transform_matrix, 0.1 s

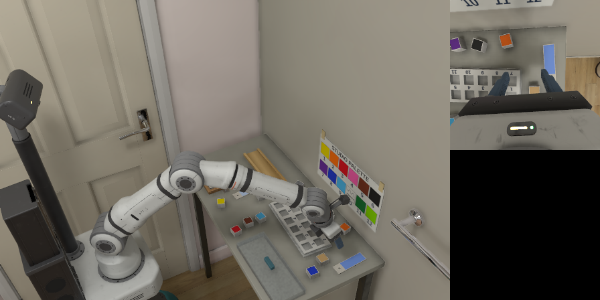R 675 -380 874, 38 -1 -92, -4 -100 0, 68. Base. Camera -29 -1069 2022, 35 70 -63, 87 -50 -7
matrix: 0.923 -0.038 0.384 0.675 -0.036 -0.999 -0.013 -0.380 0.384 -0.002 -0.923 0.874; gripper: 0.068
base: 0.000 0.000 0.000

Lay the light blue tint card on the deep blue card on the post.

matrix: 0.920 -0.030 0.391 0.686 -0.026 -1.000 -0.014 -0.421 0.391 0.003 -0.920 0.867
